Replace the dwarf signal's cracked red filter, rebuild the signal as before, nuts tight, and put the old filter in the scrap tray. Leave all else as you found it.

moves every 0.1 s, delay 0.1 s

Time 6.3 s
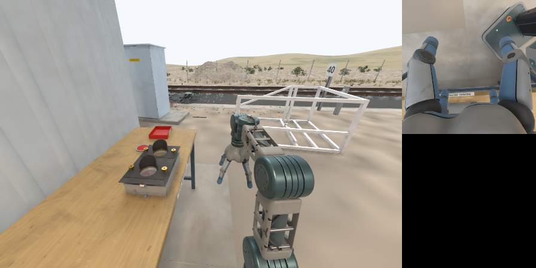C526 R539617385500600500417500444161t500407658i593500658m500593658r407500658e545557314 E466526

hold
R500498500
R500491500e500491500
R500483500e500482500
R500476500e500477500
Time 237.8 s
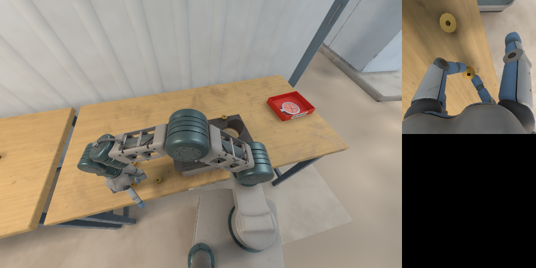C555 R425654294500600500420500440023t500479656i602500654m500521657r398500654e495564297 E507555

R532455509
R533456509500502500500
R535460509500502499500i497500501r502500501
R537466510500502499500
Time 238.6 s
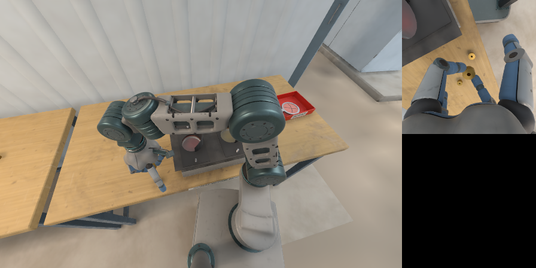C555 R454627303499600500416500445023t500479656i598500655m500521657r403500656e526550298 E507555

R553499515500503499500
R553500515500503499500
R553500515500503499500
R551501514500503499500
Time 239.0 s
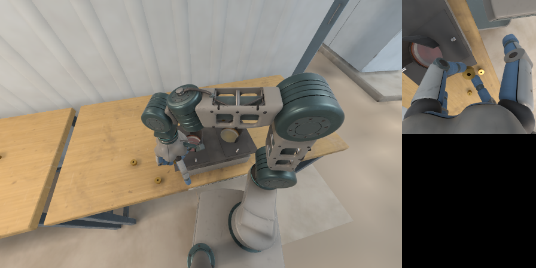C555 R477626309499600501414500449023t500479656i598500655m500521657r403500656e547546297 E507555

R536506510
R518510505
R505508502
R501503500
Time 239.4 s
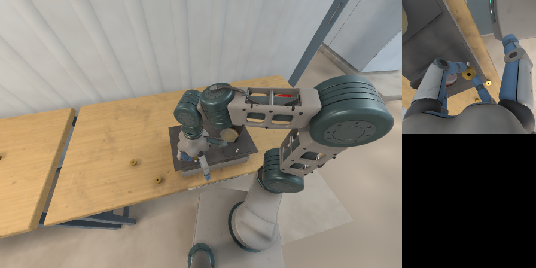C555 R493629314500600500413500451023t500479656i598500655m500521657r403500656e560545293 E507555

hold
hold
hold
hold
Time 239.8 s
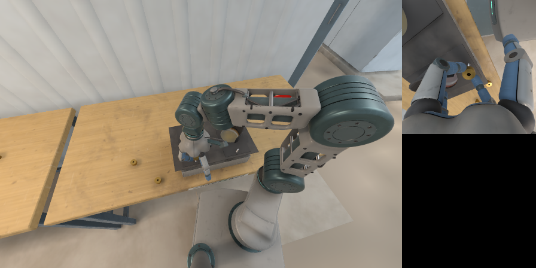C555 R493630314500600501413501451023t500479656i598500655m500521657r403500656e559545293 E507555

R500501500
R500502500
R500503501
R500504500
R500505500
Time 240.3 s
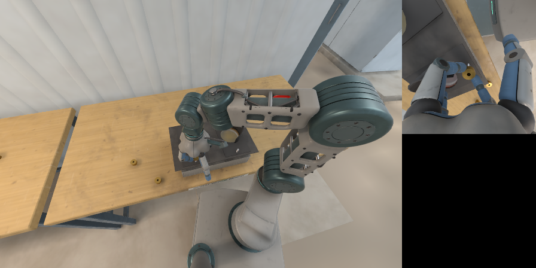C555 R493631314500600501413501451023t500479656i598500655m500521657r403500656e559545293 E507555

R500505500
R500505500
R500505500
R500505500
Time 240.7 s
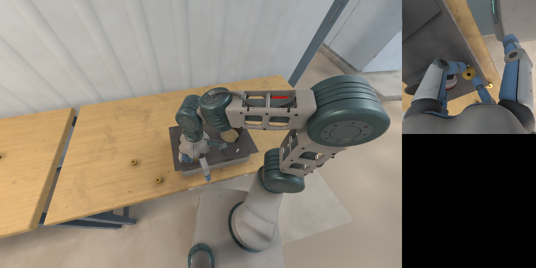C555 R493633314500600501413501451023t500479656i598500655m500521657r403500656e558545294 E507555

R500505500
R500505500
R500505500
R500504500
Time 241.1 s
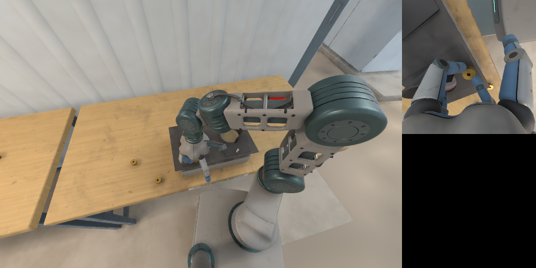C555 R493635314500600501413500451023t500479656i598500655m500521656r403500656e557545294 E507555

R500500500
hold
hold
hold
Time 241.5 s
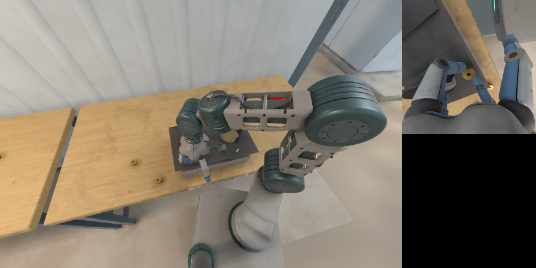C555 R493635314500600501413500451023t500478656i598500656m500521656r403500656e557545294 E507555

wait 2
Rt500510496i499500501
Rt500505498i499500500m500493497
R501501500t500499500i501500500m500501500
R501501500499501501500t500498500i501500500m500502500
Rt500496500m500504500
R500501501500500500500t500489500i508500495m500511500r491500495
R499501498t500490501i516500490m500513501r485500491
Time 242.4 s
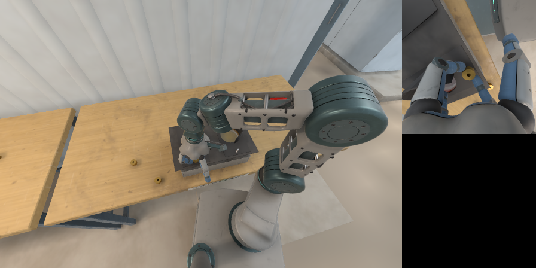C555 R493635314499600500412499452030t500475656i599500655m500524657r403500656e558545294 E507555

R491500484i518500488m500509501r485500491
R483500471i516500489r486500490
R478500473t500499500i511500492r489500492
R477500484i507500494r491500493
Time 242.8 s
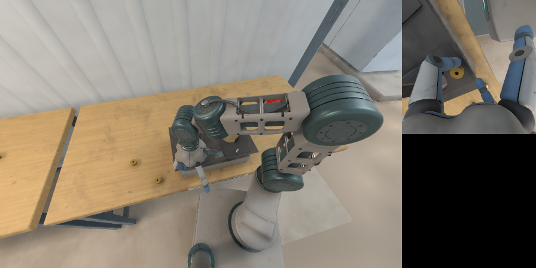C555 R487636305500600500412500452053t500462658i620500642m500534657r384500644e554545295 E507555

R479500500t500504499i504500496
R485500515t500503499r496500497
R494500526t500501500r497500498
R505501531r497500498
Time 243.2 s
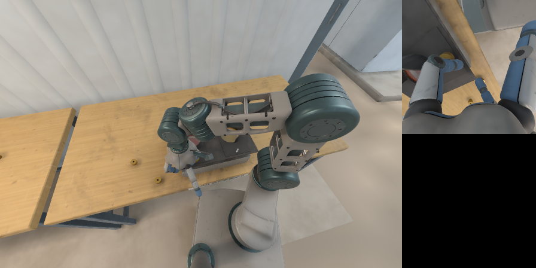C555 R481635308500600500413500451042t500473655i624500639m500534658r378500640e548546297 E507555

R516502527t500492503
R523502517t500488504r499500499
R524502501t500486504
R517500487t500491502
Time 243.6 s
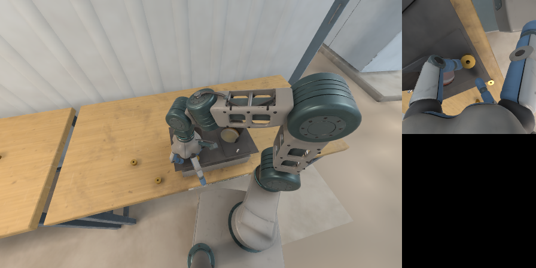C555 R488636315500600500413500451051t500465658i624500639m500534658r376500638e553546296 E507555

R505499477t500498500
R495500473t500503499
R487501477t500505499
R480500485t500508499
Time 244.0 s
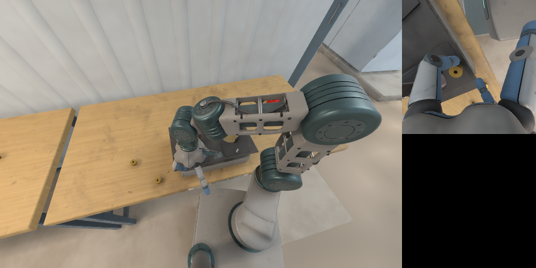C555 R488636306500600500412500452056t500459659i624500638m500534658r376500638e555545294 E507555

R479500500t500508498
R484500515t500506499
R494500526t500503499
R505500531t500498501
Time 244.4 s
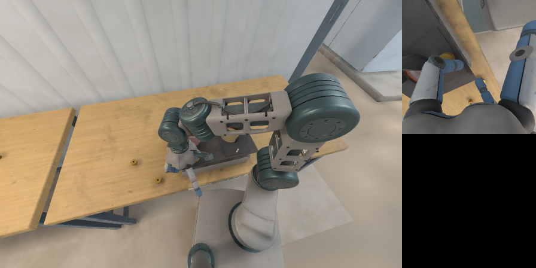C555 R481635308500600500413500451041t500474655i624500638m500534658r376500638e548546297 E507555

R516501527t500493502
R522502517t500489503
R523502500t500487504
R517501486t500490503
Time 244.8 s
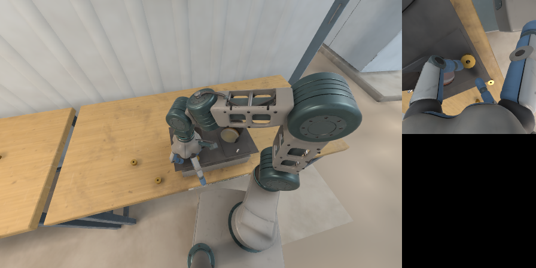C555 R488636315500600500413500451049t500466657i624500638m500534658r376500638e553546296 E507555

R506500476t500494502
R495500474
R486500478t500501500
R480500486t500505499
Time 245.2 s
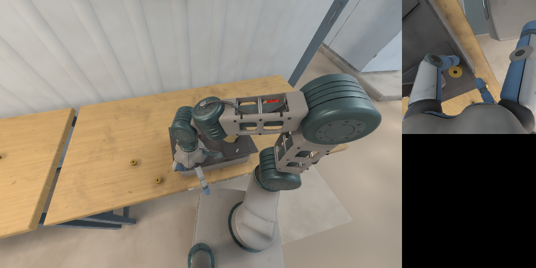C555 R487636305500600500412500452058t500457660i624500638m500534658r376500638e554545295 E507555

R480500500t500507498
R484500515t500508498
R492499527t500505498
R504501533
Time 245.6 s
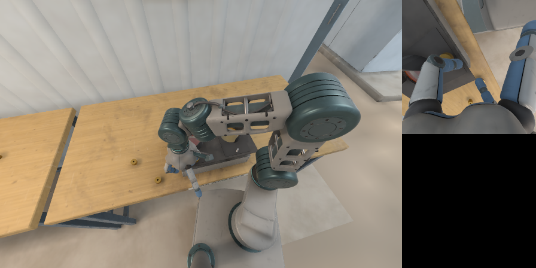C555 R481635308500600500412500452043t500472655i624500638m500534658r376500638e548546297 E507555

R516502528t500494502
R523502518t500490503
R524502501t500487504
R518501487t500490503
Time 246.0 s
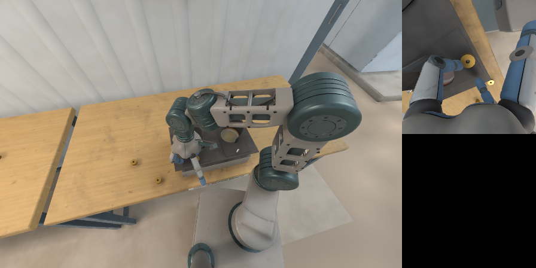C555 R487636315500600500413500451047t500468656i624500638m500534658r376500638e551546296 E507555

R506500476
R495500471t500501500
R485500475t500504499
R479500484t500507498
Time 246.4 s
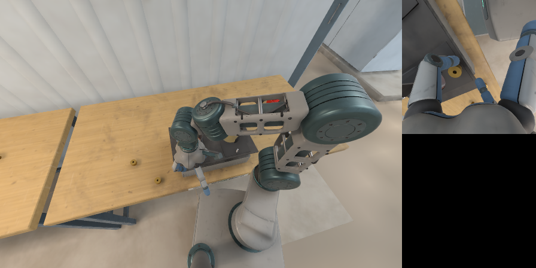C555 R487636304500600501412500452054t500461658i624500638m500534658r376500638e554545295 E507555

R480501501t500506499
R485500517t500503499
R496500528t500501500
R507501534t500496501
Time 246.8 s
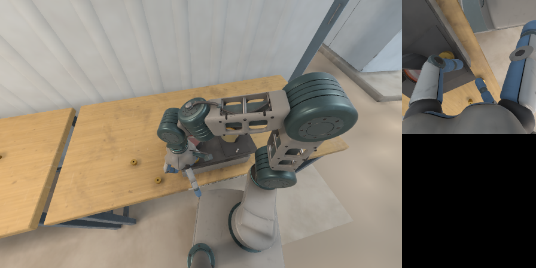C555 R481636309500600500413500451043t500472655i624500638m500534658r376500638e548546297 E507555

R518501529
R525502518t500489503
R523501500t500491503
R516500487t500497501
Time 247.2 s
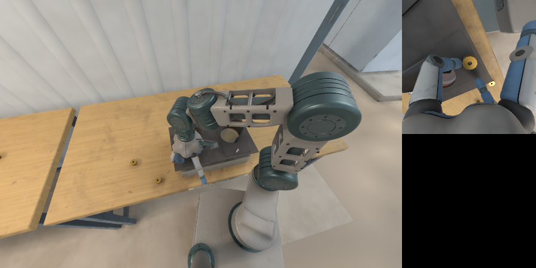C555 R488636316500600500413500451052t500463658i624500638m500534658r376500638e553545296 E507555

R508500488t500501500
R503500495t500503499
hold
hold
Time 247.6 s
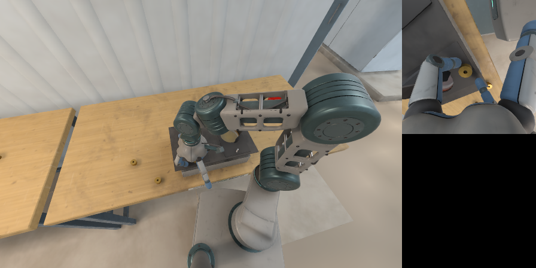C555 R490636312500600500413500451051t500464658i624500638m500534658r376500638e556545295 E507555

hold
R496499486
R491500473e496501496
R484500473
R478500482t500505499
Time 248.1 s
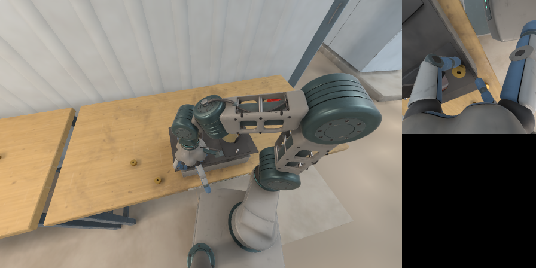C555 R488636306500600500412500452054t500461658i624500638m500534658r376500638e554546294 E508555

R478500501t500505499
R485500516t500501500
R497499527
R506501533t500496501
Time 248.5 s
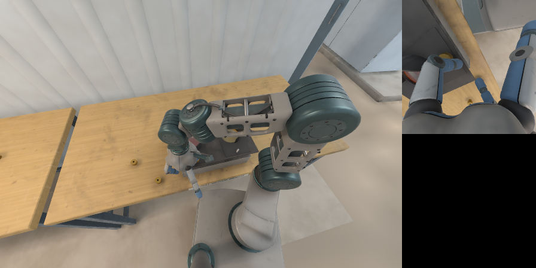C555 R481636307500600500413500451045t500470656i624500638m500534658r376500638e548546297 E507555

R518502529t500492502
R525502518t500489503
R524501499t500489503
R515499485t500497501
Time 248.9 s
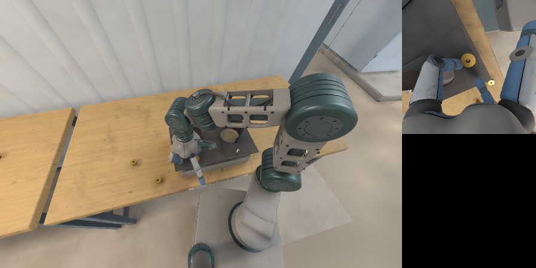C555 R487636316500600500412500452051t500464658i624500638m500534658r376500638e553546295 E507555

R504500473t500502500
R494500469t500503499
R484500474t500504499
R477500484t500506498
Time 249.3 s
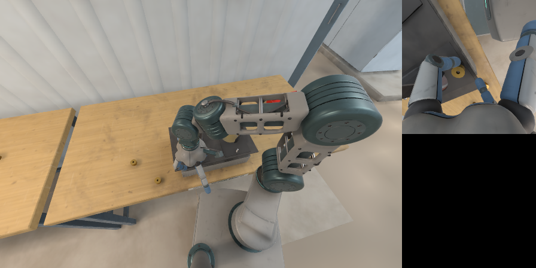C555 R488636305500600500412500452054t500462658i624500638m500534658r376500638e554545294 E507555

R479500501t500505499
R486500516t500502500
R496500527t500499500
R507501533t500496501
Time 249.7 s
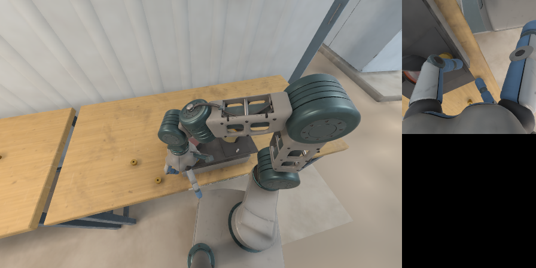C555 R481636306500600500413500452046t500469657i624500638m500534658r376500638e548546296 E507555

R518501530t500492502
R525502519t500488504
R524501499t500489503
R516500487t500498501
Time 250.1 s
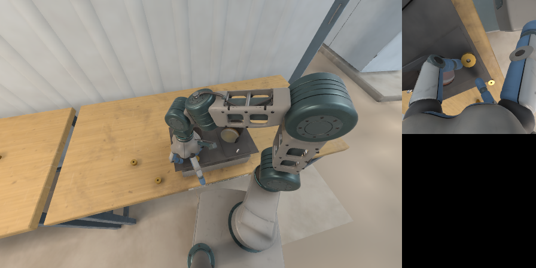C555 R487636316500600500412500452051t500464658i624500638m500534658r376500638e553546296 E507555

R512500491t500502500
R511500500t500503499
R508500503
hold
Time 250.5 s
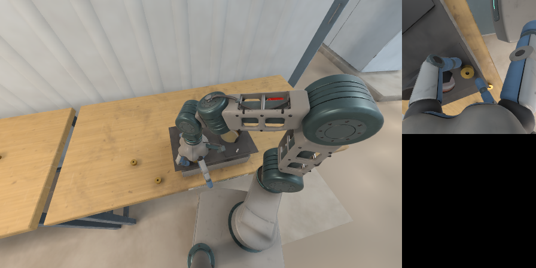C555 R493636314500600500413500451050t500465658i624500638m500534658r376500638e558545294 E507555

hold
hold
R497485500500501500500
R492471501500502500500
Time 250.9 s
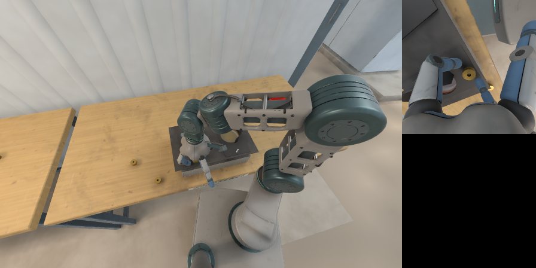C555 R492634314500600500412500452050t500465657i624500638m500534658r376500638e558545294 E507555

R479473503500505500500
R464484504500508500500
R453496505500511499500
R450504505500512499500
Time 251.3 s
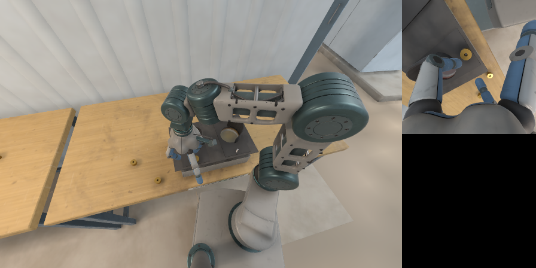C555 R479626315500600500408500462050t500465657i624500638m500534658r376500638e548546298 E507555

R451512505500512500500
R451517506500512501500
R451519506500512501500
R452520505501512501500e454517509
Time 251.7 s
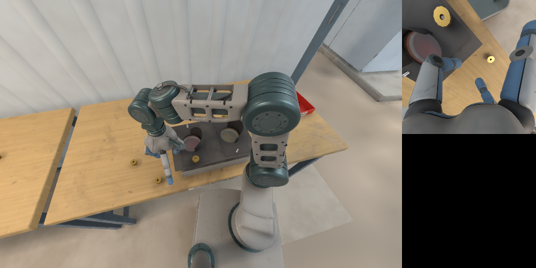C555 R458632318501600499402500479050t500465657i624500638m500534658r376500638e526550303 E507555

R452520505501511501500e456519507
R453520505500511501500e455520508
R452520505500512501500e455520507
R452520505501512501500
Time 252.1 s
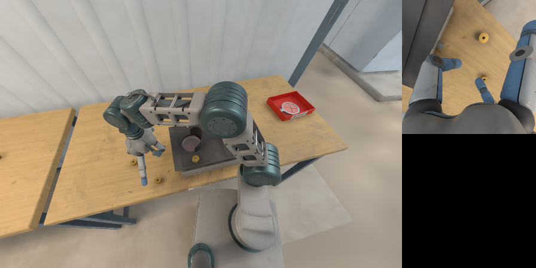C555 R438641320501600499400501496050t500465657i624500638m500534658r376500638e506559306 E507555

R452520505501512501500
R453520505500511501500
R460521505500509501500
R471521504501507501500
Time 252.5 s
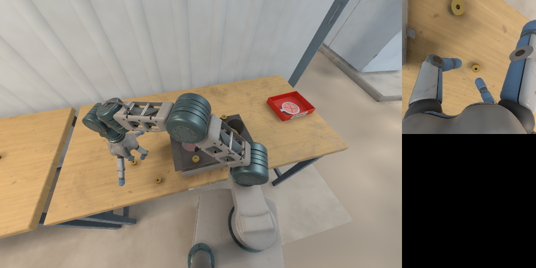C555 R419649322501600499401501512050t500465657i624500638m500534658r376500638e488569308 E507555

R484513502501504501500
hold
hold
R501500500500500501500
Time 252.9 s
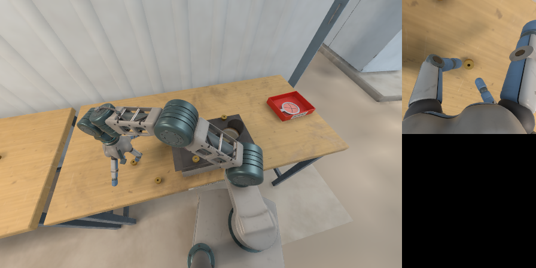C555 R415653322500600500401500516050t500465657i624500638m500534658r376500638e483571308 E507555

hold
hold
R501510499
R501521498
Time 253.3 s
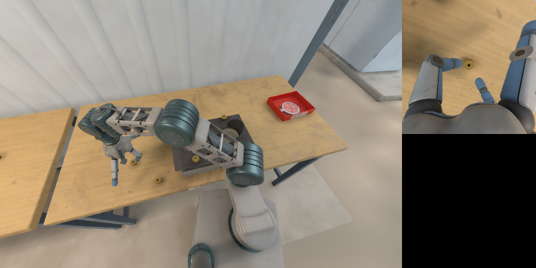C555 R415653322500600500401500516050t500465657i624500638m500534658r376500638e484571308 E507555

R501526499
R500523500
R501514500
R500505500
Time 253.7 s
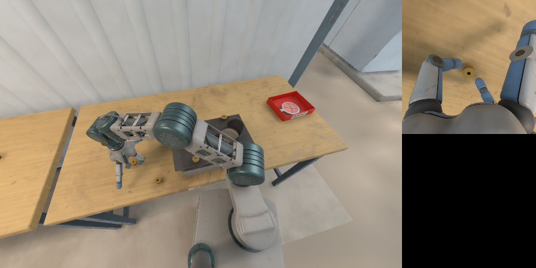C555 R415664322500600500401500516050t500465657i624500638m500534658r376500638e482575308 E507555

R500500500
Rt500505500m500494500
Rt500512500m500488500
Rm500488500
Rt500501500m500497499
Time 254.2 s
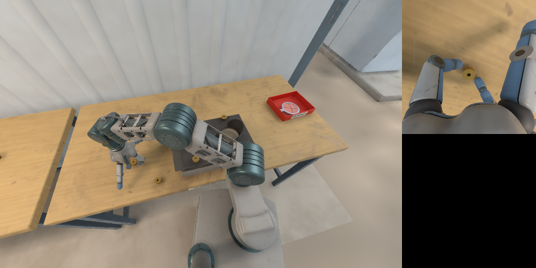C555 R415664322500600500401500516036t500473657i624500638m500527658r376500638e482575308 E507555

Rt500505498i499500501m500491497r501500501
Rt500502500i500500499m500497499r501500500
Rt500508498i498500501m500490497r502500502
Rt500510496i494500505m500486494r506500505
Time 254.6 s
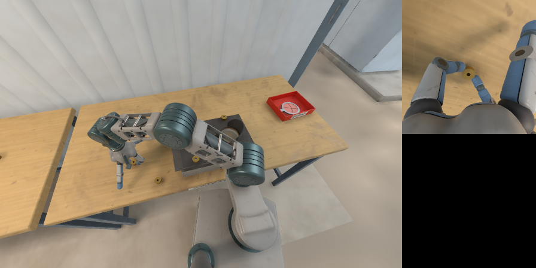C555 R415664322500600500401500516026t500477657i623500639m500522657r377500639e482575308 E507555

Rt500511495i493500505m500483492r507500506
Ri493500505m500483492r507500505
Ri493500505r507500505
Ri493500505r507500505
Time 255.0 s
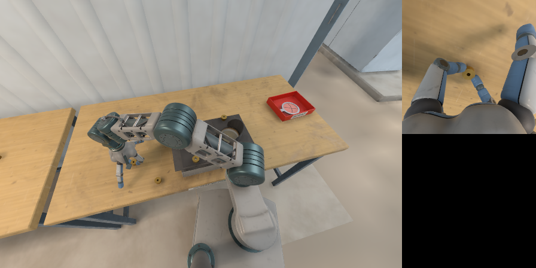C555 R415664322500600500401500516023t500479656i616500644m500520656r384500645e482575308 E507555

Rr507500505
Ri494500504r507500505
Ri494500504r507500504
R501497501i494500504r507500504
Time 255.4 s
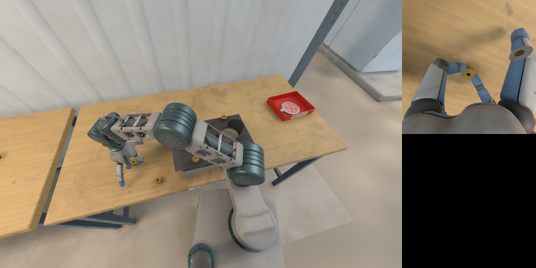C555 R415664322500600500401500516023t500479656i609500649m500520656r392500650e482575308 E507555

R507485504500499500500i494500504r507500504
R516473509i494500504r507500504
R528468515500498500500i493500504
R536470519
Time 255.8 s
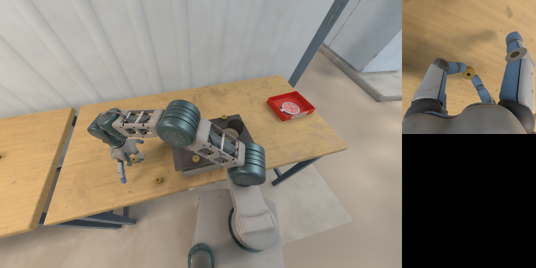C555 R419656325499600500401499515023t500479656i602500654m500520656r400500655e489569309 E507555

R539472522500498499500e536485507
R540472522500497499500
R539472522500497500500
R539472522500497500500
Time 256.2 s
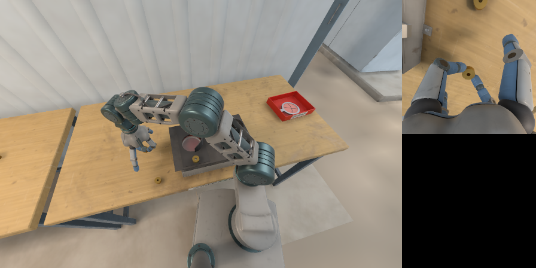C555 R436644334499600500401499511023t500479656i598500656m500520656r402500656e505562312 E507555

R539473523
R540473523499498499500
R540474522499498499500
R540477523500498499500
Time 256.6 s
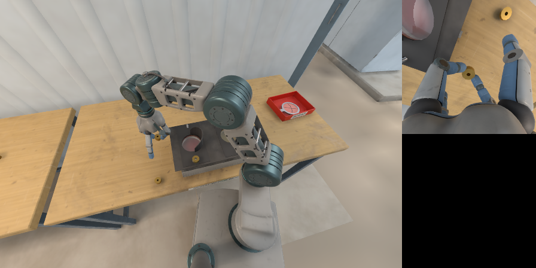C555 R453633343499600500400499507023t500479656i598500656m500520656r402500656e519556313 E507555

R542484524500497500500
R544490525500497500500
R545495526500497499500
R542499524500498499500
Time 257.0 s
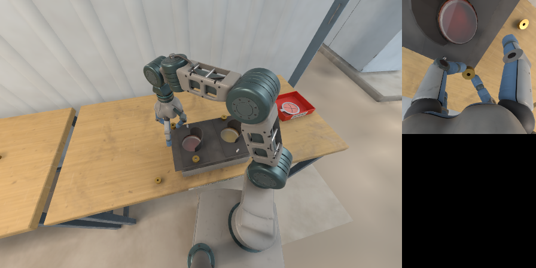C555 R471627354499600500400499503023t500479656i598500656m500520656r402500656e532553313 E507555

R529507516
R515511508
R504508502
R500503500
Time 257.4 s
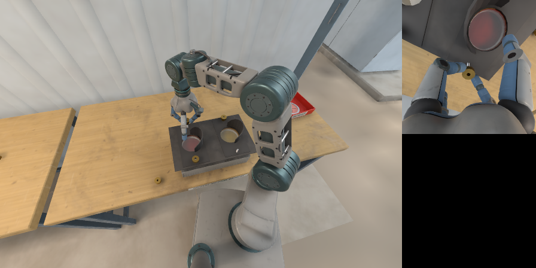C555 R481629360500600500400500502023t500479656i598500656m500520656r402500656e536553314 E507555

hold
R500500500
hold
R499501500
R499502500
